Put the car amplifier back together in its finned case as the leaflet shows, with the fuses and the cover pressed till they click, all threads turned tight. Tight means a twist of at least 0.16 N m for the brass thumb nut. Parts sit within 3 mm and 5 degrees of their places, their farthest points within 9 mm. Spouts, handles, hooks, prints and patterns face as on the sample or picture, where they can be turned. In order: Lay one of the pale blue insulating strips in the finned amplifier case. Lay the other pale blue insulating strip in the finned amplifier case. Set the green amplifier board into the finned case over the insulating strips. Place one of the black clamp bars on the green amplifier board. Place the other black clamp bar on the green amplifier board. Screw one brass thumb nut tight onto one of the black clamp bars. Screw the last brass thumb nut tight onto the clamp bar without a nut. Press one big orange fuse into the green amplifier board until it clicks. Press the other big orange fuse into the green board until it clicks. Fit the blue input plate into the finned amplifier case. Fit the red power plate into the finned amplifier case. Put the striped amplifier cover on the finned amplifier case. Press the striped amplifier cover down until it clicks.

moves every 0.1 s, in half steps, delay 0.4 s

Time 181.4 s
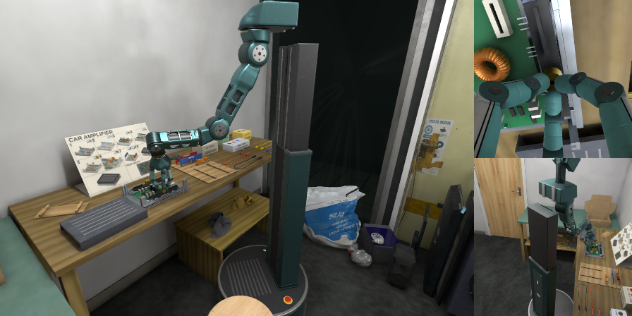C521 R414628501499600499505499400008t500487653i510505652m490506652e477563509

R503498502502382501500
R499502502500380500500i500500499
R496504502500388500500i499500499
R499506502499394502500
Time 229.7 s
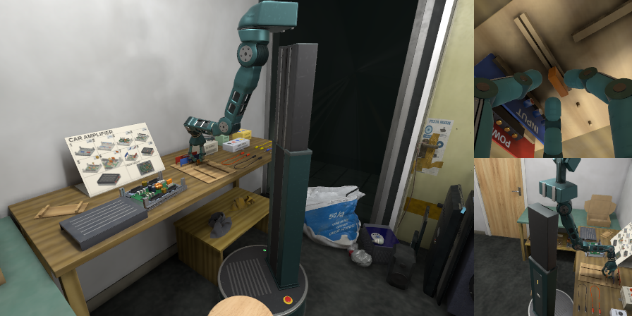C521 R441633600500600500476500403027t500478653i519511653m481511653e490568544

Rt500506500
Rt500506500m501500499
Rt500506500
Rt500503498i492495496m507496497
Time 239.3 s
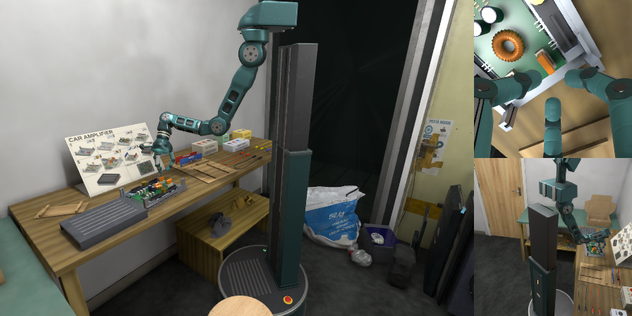C521 R407617535483599503519500598029t500478653i520511653m480511653e483567534

R530500600495550504500
R530500600494550501500
R530500600494550501500
R531502599488548497500
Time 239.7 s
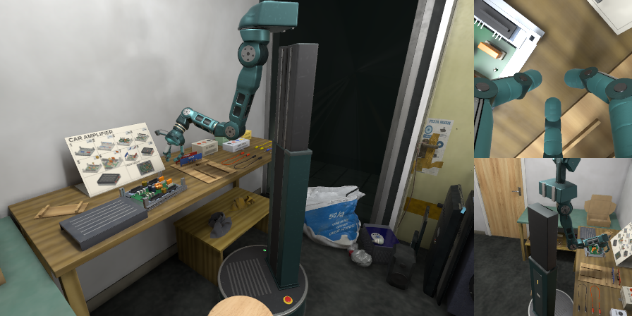C521 R413613554468594508546508589029t500478653i520511653m480511653e496571535

R529502598480544490500
R527504598471538482500
R525508597465534476500
R523516589468528480500
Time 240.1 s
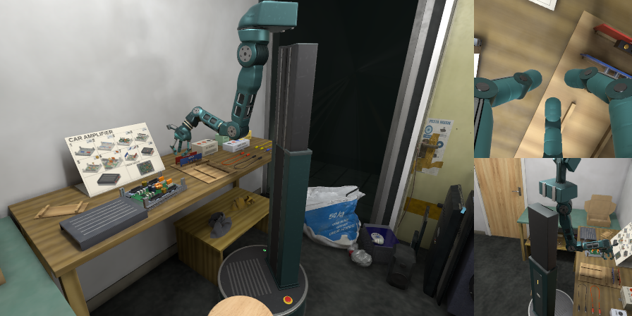C521 R419613576471595514575513565029t500478653i520511653m480511653e500572538

R521524574475522487500
R514534542488514493500
R508536514497506498500
R503524499500502500500
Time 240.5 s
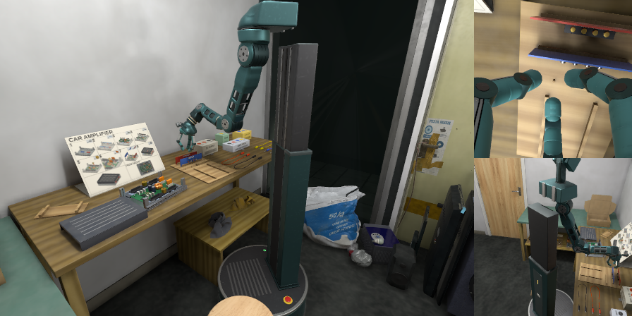C521 R425614597487599498591513538029t500478653i520511653m480511653e493567552

hold
R498502499
hold
R500502500
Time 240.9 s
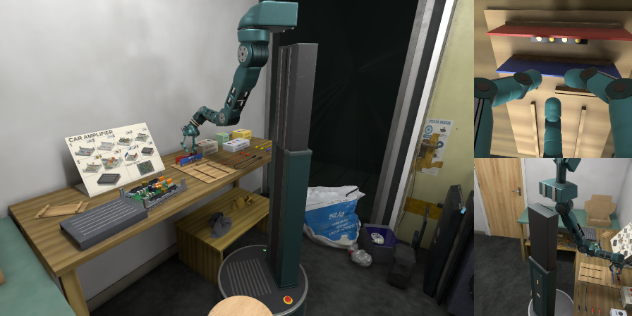C521 R428622605490599489595512528029t500478653i520511653m480511653e489561563

R500512500
R497522501501500498500
R497526501
R500526500
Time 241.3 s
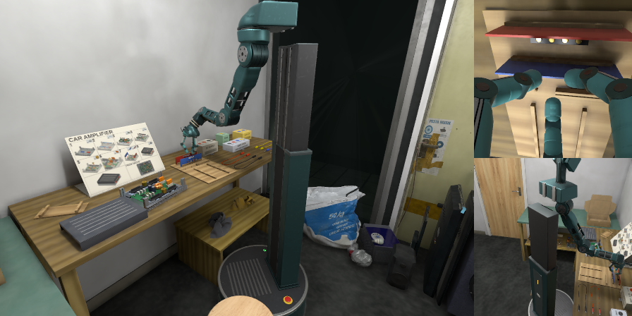C521 R428622605490599489595512529029t500478653i520511653m480511653e489561563

R500524500
R500518500t500503500i497498500m503498500
R500512500t500505500i495497500m505497500
R500506500t500505500i495497500m505497500
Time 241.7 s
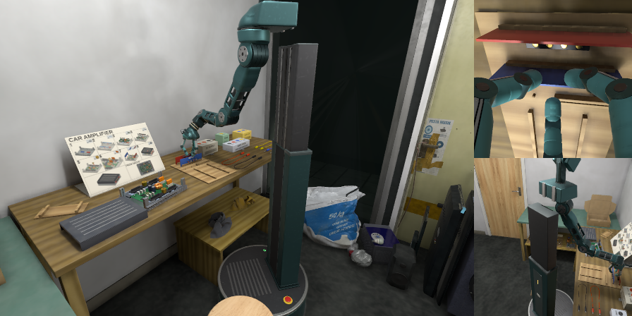C521 R428627605491599490595511529029t500478653i520511653m480511653e488560563

R500502500t500505500i495497500m505497500
Rt500505500i495497500m505497500
Rt500505500i495497500m505497500
Rt500505500i494497499m506497499
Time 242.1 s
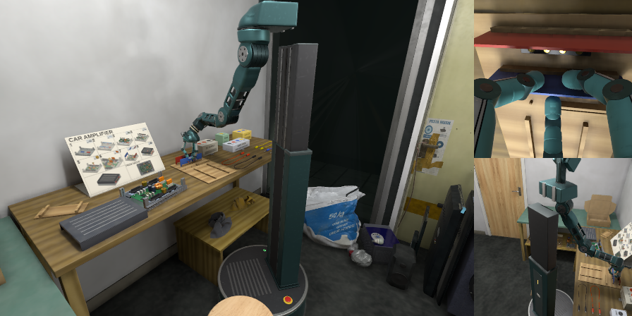C521 R428630605491599490595511529021t500481653i517510653m483510653e488560564

R500500500t500505500i494497499m506497499
Rt500505500i495497500m501499500
Rt500500499i495497499
Rt500505497i494496496m509495495
